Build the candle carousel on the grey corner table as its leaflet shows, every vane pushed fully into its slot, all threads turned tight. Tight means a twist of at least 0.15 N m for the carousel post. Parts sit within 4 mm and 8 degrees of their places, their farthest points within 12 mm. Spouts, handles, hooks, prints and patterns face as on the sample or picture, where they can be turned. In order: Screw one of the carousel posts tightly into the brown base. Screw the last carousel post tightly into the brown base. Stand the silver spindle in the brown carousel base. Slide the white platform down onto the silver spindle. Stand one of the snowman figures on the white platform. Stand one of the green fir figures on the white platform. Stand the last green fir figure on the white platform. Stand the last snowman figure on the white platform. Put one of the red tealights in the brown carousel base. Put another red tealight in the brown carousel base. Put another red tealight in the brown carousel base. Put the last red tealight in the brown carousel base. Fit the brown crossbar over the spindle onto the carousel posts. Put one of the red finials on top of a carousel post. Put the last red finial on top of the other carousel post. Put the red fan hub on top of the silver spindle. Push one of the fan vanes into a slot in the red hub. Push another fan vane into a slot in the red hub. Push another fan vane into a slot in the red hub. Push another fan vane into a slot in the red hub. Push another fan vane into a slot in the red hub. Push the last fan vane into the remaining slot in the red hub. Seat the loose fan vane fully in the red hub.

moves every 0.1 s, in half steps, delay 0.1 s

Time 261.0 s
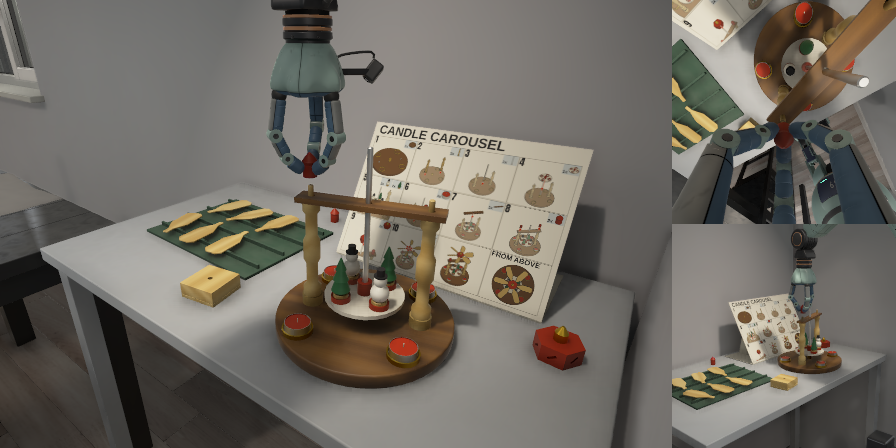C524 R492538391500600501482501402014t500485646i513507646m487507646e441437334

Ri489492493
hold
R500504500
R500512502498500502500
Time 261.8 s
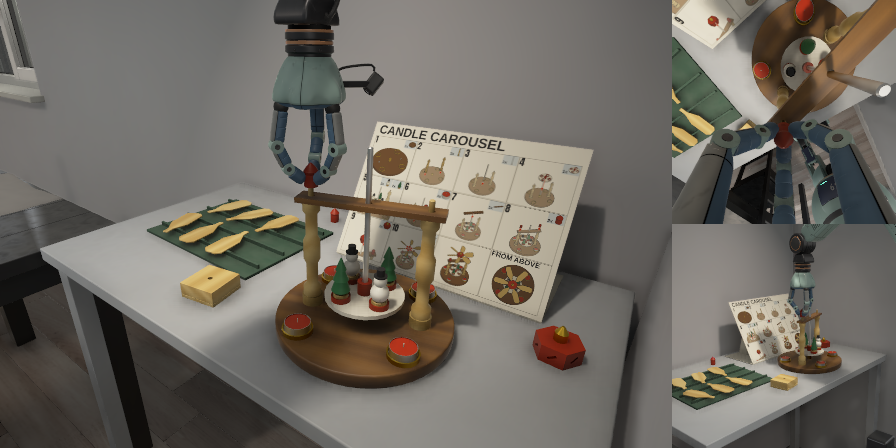C524 R492541391499600499482499402014t500485646i513507645m487507646e442438335

hold
R500504500
Rt500510495m511493494
R500508500t500515493i483490490m517490490
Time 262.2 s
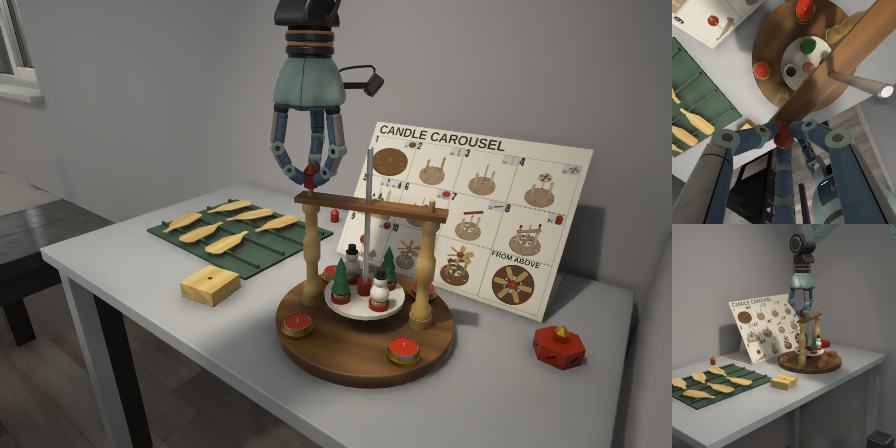C524 R492541391499600499482499402014t500485646i513506645m487507646e442438335

R500514500t500517491i480488488m519488488
R500520500i480488487
R500524500
R500526500
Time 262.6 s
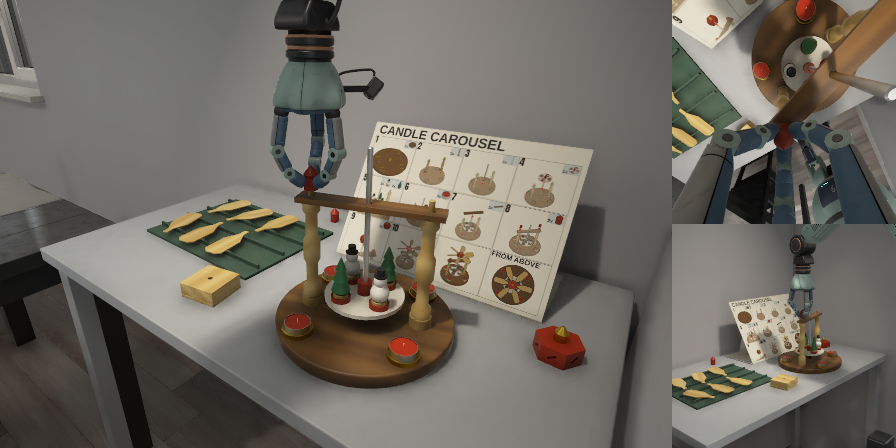C524 R492543391499600500482499402013t500486646i512507645m488507645e443439336

R500528500
R500524500
hold
Ri483487488m518486487
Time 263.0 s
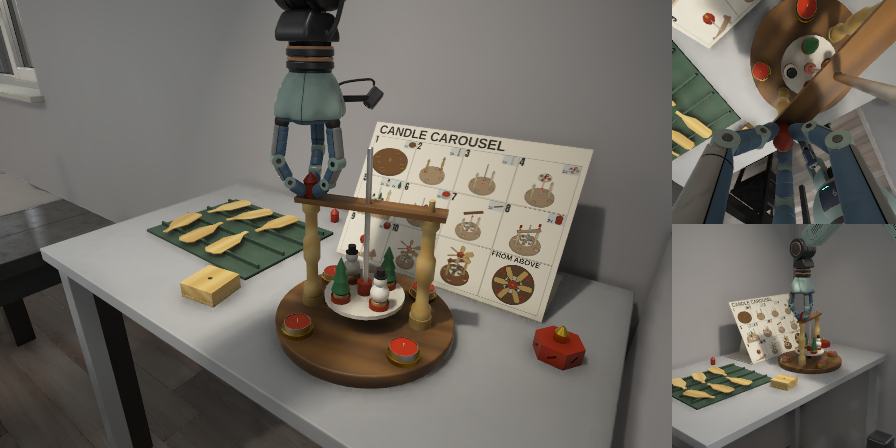C524 R492546391499600500482500402012t500485646i511507645m488508645e443439336

R500508500
R500506500
hold
hold
R500500500t500517491i484486489m518486488
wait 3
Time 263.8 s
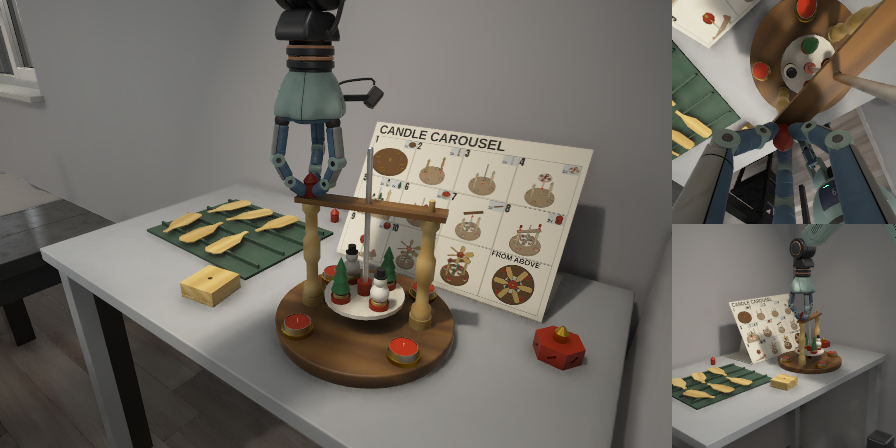C524 R492545391499600499482499402013t500485646i512507645m488507646e443439336

R500500500
Rm517485488
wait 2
Rt500513494i488490493m512489492
R500504500t500504498i496497498m504497498
R500508500t500499500i501501500m499501500
Rt500497500i503502500m497502500
Rt500495500i505502500m495503500
Rt500492500i507504500m492504500
Ri506503501
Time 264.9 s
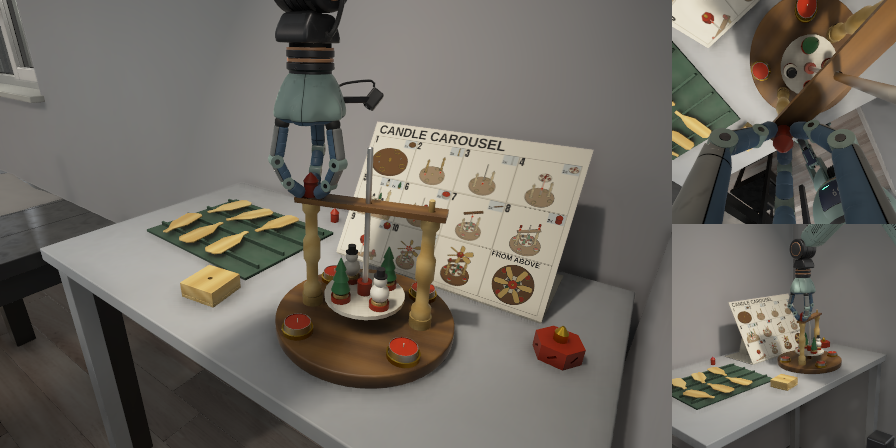C524 R492546391499600499482499402021t500481646i515509645m485510645e443439336

Ri506503501m493503501
R500496500t500499501i505503502m495502502
R500478500m496502502
R500460506i502501501m499500500
